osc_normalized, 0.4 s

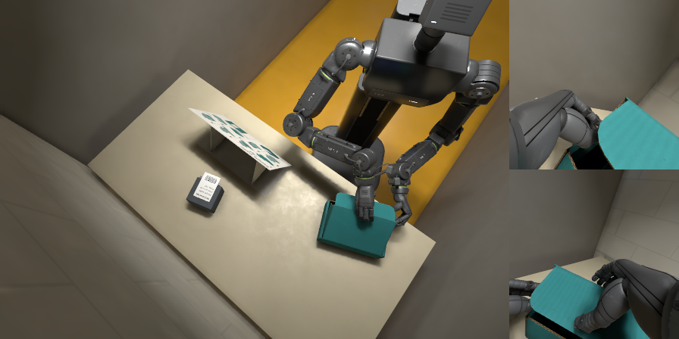R 508 21 179, 21 42 -88, 97 0 23, 63, tips 13 2 104, 18 77 105, 3 77 105, -10 78 102, -23 77 91. L 520 118 120, 86 -38 -33, -41 -91 0, 4, tips 14 -26 105, 18 -42 105, 3 -43 105, -10 -49 101, -23 -45 92. Base. Camera 838 -258 1264, -31 -15 -94, -30 95 -6

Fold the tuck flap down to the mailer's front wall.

[0.000, 0.000, 0.000, 0.000, 0.000, 0.000, -0.52, 0.000, 0.000, 0.000, 0.000, 0.000, 0.000, 0.000, 0.000, 0.000, 0.000, 0.000, 0.000, 0.000, 0.000, 0.000, 0.000, 0.000, 0.000, 0.000, 0.000, 0.000, 0.26, -0.003, 0.051, 0.000, -0.001, -0.093, -0.009, 0.000, -0.095, 0.005, 0.000, -0.058, 0.003, 0.000, -0.083, 0.000, 0.000, 0.000, 0.000]
